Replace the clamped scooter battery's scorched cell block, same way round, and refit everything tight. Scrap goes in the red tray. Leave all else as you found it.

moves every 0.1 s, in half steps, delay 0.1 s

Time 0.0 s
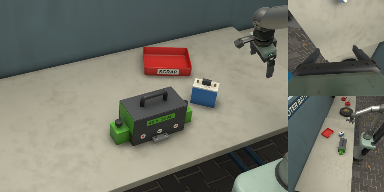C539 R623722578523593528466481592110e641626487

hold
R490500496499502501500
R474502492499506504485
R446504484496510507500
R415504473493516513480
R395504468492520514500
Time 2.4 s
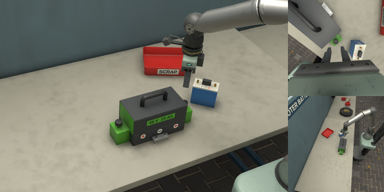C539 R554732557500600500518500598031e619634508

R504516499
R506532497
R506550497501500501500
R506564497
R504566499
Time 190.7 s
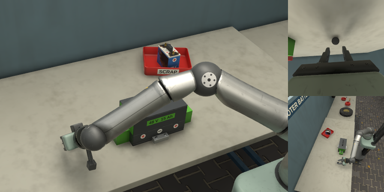C539 R457763512457559568416500446041e557686498

R499508501524498515500
R501518501513498510500
R500526500
R500522500
R500516500
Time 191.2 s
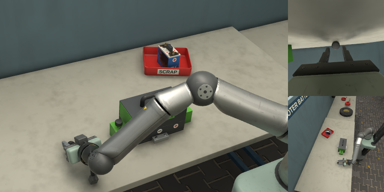C539 R456767512450543575416500445041e555690494

hold
hold
hold
hold
R500500500500500500460
hold
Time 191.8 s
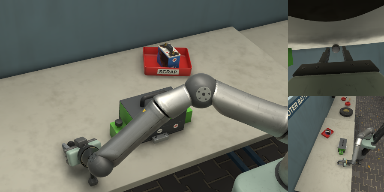C539 R457768512450543575416500445035e555691494

hold
hold
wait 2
R501482501499502499500
R501462501494502500500
R504432501483506503500e523452522
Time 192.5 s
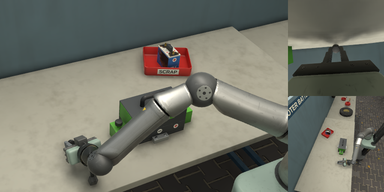C539 R457764512451544575416499446024e556688495

R511406503473512505500e535436533
R524394509466514506500
R536394515465516505500
R549400522465518505500
R560408527466518503500
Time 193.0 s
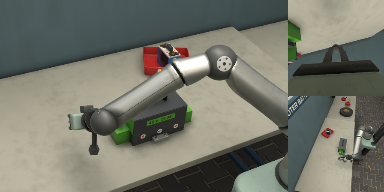C539 R465737515458563565410479461024e569667505

R574418535465520502500e579430548
R586430541465522502500e584436548
R594442546466522501500e590438542
R599452548467522499500e591444535
R601458550469524498500e591450529
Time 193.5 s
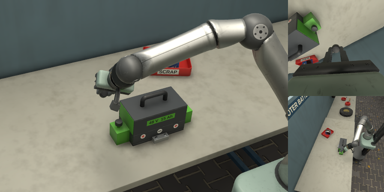C539 R489718526467581549406469488024e594649516

R601460550469526498500e591456521
R603460549469526495500e589462514
R604462550470526493500e586468508
R604460550470528493500e581472503
R604460550472528492500e575476497
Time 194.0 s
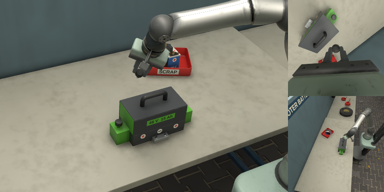C539 R517706540480593530406473521024e618638519

R600468549474526492500e566480497
R597480546474526492500
R591500544477526492500
R583524541479524491500
R571554535480524489500
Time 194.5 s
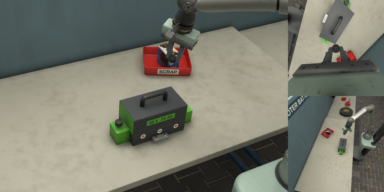C539 R543704551492599511413487547024e633634518

R561580529480524489500
R547600520484518490500
R534612516490512493500
R520618511e495528548
R513616507e490530548
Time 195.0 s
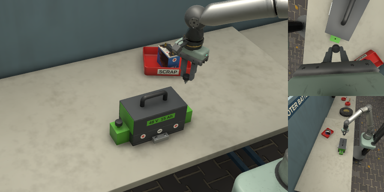C539 R554732557500600500420500561024e634640529

R507600504e485528538
R504578501e485524530
R501548499
R500524500
R500512500
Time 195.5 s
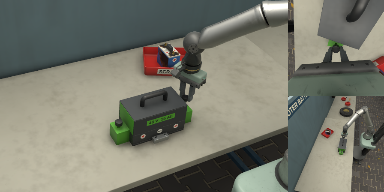C539 R556750557500600500420500560024e631646537

R499506501
R500502500
R500500500
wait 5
R500502500
R500506500
R500508500
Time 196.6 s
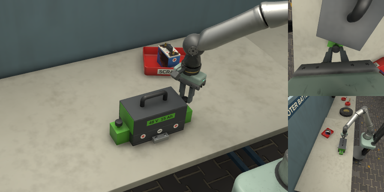C539 R555752557500600500420500560024e630646537

R500510500
R500508500
R500506500
R500506500
R500506500
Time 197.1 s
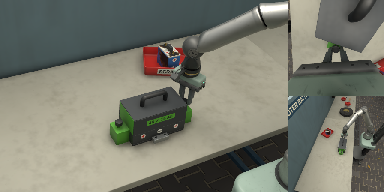C539 R555754557500600500420500560024e630647538

R500504500
hold
hold
R501504499500550500500
R503504497500600500500
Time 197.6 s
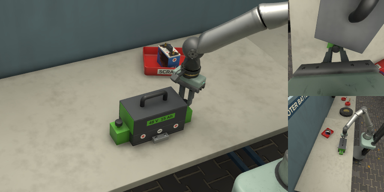C539 R556754557500600500430500572024e628646537

R503504497500614500500
R501504496500616500500
R500504497501616499500
R500504497500610500500e480490475
R499504499500568500500
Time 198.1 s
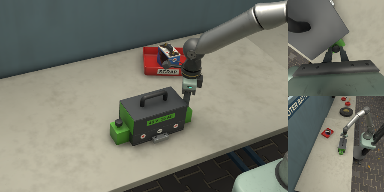C539 R556754556500600500530500595024e622641527

R499502501500516500510
R501502504500456500507
R503498506500408500500
R501496504500388500500
R499498504500384500500
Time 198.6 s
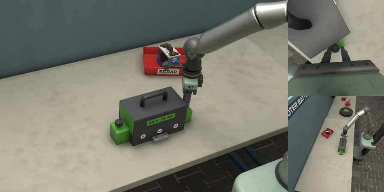C539 R556754557500600500482500598031e625643531

R497500506500382500500e525524541
R497500506500384500500
R496500504500386500500
R494500503500392500500
R496500501500432500500
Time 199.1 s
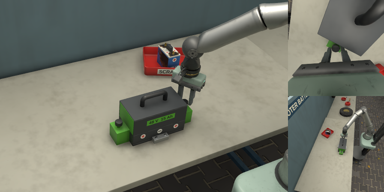C539 R555754558500600500404500529031e631649541

R499502499500486500490
R503502497500548500500
R506502497500594500494e485478472
R504502496500614500500
R504502496500616500500
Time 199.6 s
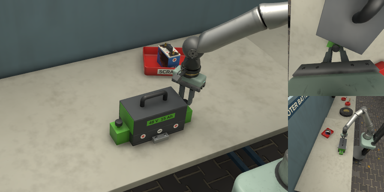C539 R556754557500600500429500571024e629646537

R503502494500616500500
R500502494500616500500
R499502496501616499500
R499500496500610500500
R499500499500568500500e491494486
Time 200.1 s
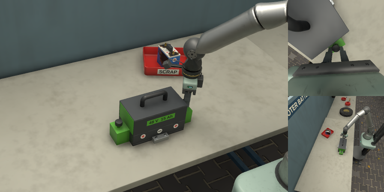C539 R556754556500600500531500595024e622641526

R499500501500514500510
R499500504500454500506
R499502507500406500500
R500502506500386500500
R500500506500384500500
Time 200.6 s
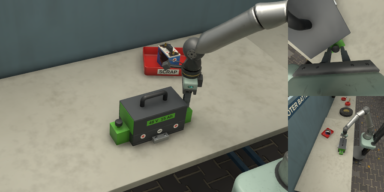C539 R556754557500600500482500598030e625643531

R497500506500384500500e526522539
R496500504500384500500
R494500503500384500500
R494500503500392500500
R497500503500434500500
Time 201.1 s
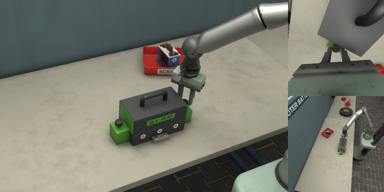C539 R555754558501600500404501529030e631649541

R500500500499486501490
R503500497500546500500e496490487
R504502499500594500500
R506502497500614500500
R504500496500616500494
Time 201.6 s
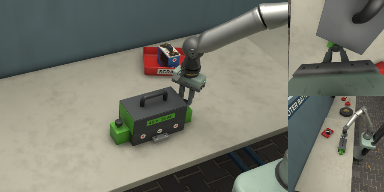C539 R556754557500600500429500571024e629646537

R503500494501616499500
R501500496501616499500
R500502494500616500500e478486471
R499500496500608500500
R499500499500568500500
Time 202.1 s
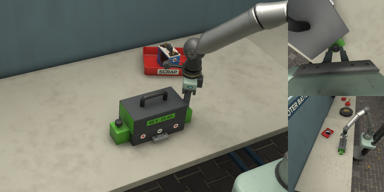C539 R556754556500600500530500595024e622641527

R499500501500516500510
R499500504500454500506
R500502506500406500500
R502502507500386500500
R500500506500382500500e528518538
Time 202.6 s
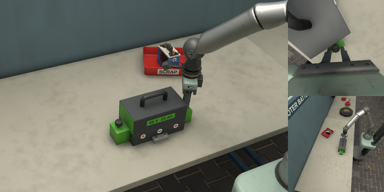C539 R556754557500600500482500598030e625643531

R497500503500384500500
R496500504500384500500
R494500503500384500500
R496500504500392500500e523528542
R497500503500434500500
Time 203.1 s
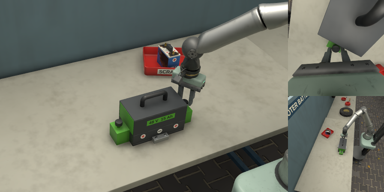C539 R555754558500600500404500528030e631649542

R499500501499486501490
R501500496500546500500
R506500497500594500500
R504500496500614500500
R504500496500618500495
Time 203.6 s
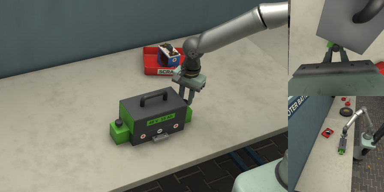C539 R556754557500600500429500571024e629646537

R503500494500616500500
R500500494500616500500
R499500496500616500500e480488469
R499500496500608500500
R499498499500566500500
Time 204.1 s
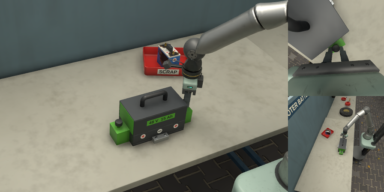C539 R556754556500600500530500595024e622641527

R499494501500522500500
hold
hold
R499498504501450501510
R499500507501400501506
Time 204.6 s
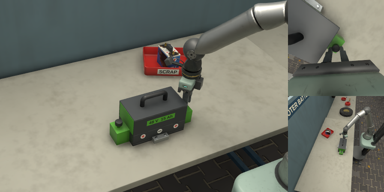C539 R556754556500600500526500597034e623641527

R500502508500384500500
R500502506500384500500e525520541
R499500504500384500500
R497500506500384500500
R494500503500384500500
